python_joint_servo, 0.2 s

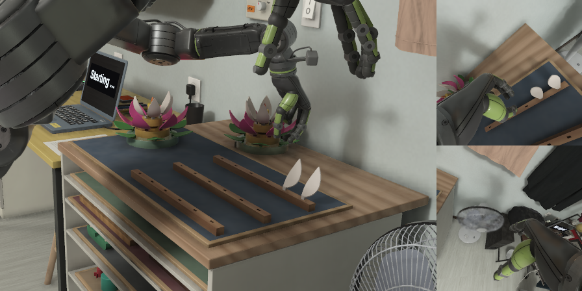R joints 79 79 -42 114 -98 93 -149, 422 -381 386, 0 -1 -100, 100 0 0, 96, tips 15 -12 123, 21 106 124, 4 106 125, -13 107 122, -28 104 102. L joints 67 31 -62 76 53 -93 62, 570 193 132, -35 -15 -93, -84 -39 38, 20, tips 15 -29 124, 23 -64 125, 6 -64 125, -10 -41 66, -22 -39 59. Torso joints 455. Base. Camera 199 -1031 493, 17 94 -29, 99 -17 4
right.servo_j([1.379, 1.378, -0.739, 1.992, -1.707, 1.632, -2.600])
right.gripper.move(0.096)
right.move_thumb(0.015, -0.012, 0.123)
right.move_index(0.021, 0.106, 0.124)
right.move_middle(0.004, 0.106, 0.125)
right.move_ring(-0.013, 0.107, 0.122)
right.move_little(-0.028, 0.104, 0.102)
left.servo_j([1.166, 0.532, -1.075, 1.335, 0.929, -1.631, 1.079])
left.gripper.move(0.020)
left.move_thumb(0.015, -0.029, 0.124)
left.move_index(0.023, -0.064, 0.125)
left.move_middle(0.006, -0.064, 0.125)
left.move_ring(-0.010, -0.041, 0.066)
left.move_little(-0.022, -0.039, 0.059)
torso.move(0.455)
base.move(0.000, 0.000, 0.000)

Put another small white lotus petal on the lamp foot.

right.servo_j([1.380, 1.378, -0.738, 1.993, -1.706, 1.633, -2.599])
left.servo_j([1.191, 0.429, -1.095, 1.228, 0.899, -1.606, 1.076])
left.move_ring(-0.010, -0.040, 0.065)
left.move_little(-0.021, -0.039, 0.060)
